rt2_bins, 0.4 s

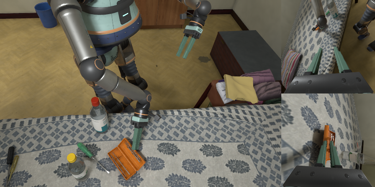R 489 -325 66, 37 -69 -62, -13 -70 70, 10. L 420 87 304, 9 -69 -72, -84 34 -42, 40. Camera 730 -609 896, -39 50 -77, 76 64 3

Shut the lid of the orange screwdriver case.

0 128 125 127 128 128 128 222 128 128 128 128 128 128 127
